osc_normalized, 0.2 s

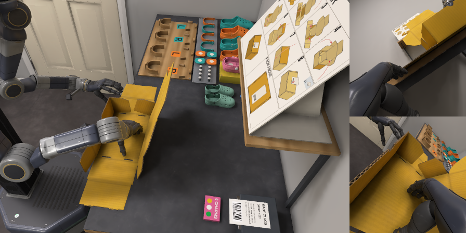R 527 -45 796, 7 1 -100, 5 100 1, 86, tips 15 -4 124, 21 97 125, 4 97 125, -12 98 122, -27 98 105. L 376 264 717, 82 -18 -54, -53 11 -84, 96, tips 15 12 123, 21 -105 125, 4 -106 125, -12 -107 122, -28 -104 103. Base. Camera 759 -646 1618, -6 68 -73, 99 12 2

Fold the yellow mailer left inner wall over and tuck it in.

[0.000, 0.000, 0.000, 0.000, 0.000, 0.000, -0.79, 0.000, 0.000, 0.000, 0.000, 0.000, 0.000, 0.000, 0.000, 0.000, 0.000, 0.000, 0.000, 0.000, 0.000, 0.000, 0.066, -0.003, 0.000, 0.000, 0.000, 0.000, -1.00, 0.000, 0.000, 0.000, 0.000, 0.000, 0.000, 0.000, 0.000, 0.000, 0.000, 0.000, 0.000, 0.000, 0.000, 0.000, 0.000, 0.000, 0.000]
